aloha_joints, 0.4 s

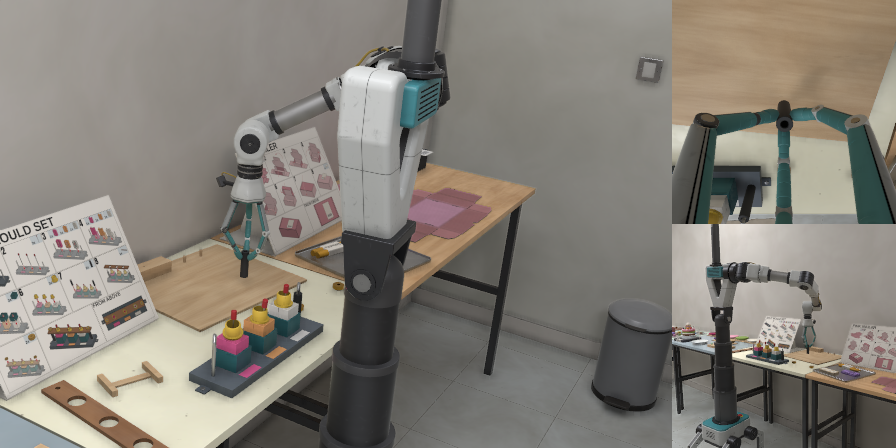R joints 75 68 -106 87 -96 60 -31, 461 -412 902, 1 0 -100, -61 -80 0, 14, tips 0 -13 198, 12 8 199, -11 6 199. Torso joints 540. Base. Camera -386 1265 1705, 32 -88 -35, -92 -38 9
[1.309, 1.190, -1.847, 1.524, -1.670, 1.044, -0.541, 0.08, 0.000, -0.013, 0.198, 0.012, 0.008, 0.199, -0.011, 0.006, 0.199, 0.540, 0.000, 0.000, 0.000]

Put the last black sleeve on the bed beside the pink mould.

[1.387, 1.157, -1.857, 1.795, -1.763, 1.147, -0.281, 0.00, 0.000, 0.000, 0.194, -0.007, -0.004, 0.191, 0.007, -0.004, 0.191, 0.541, 0.000, 0.000, 0.000]
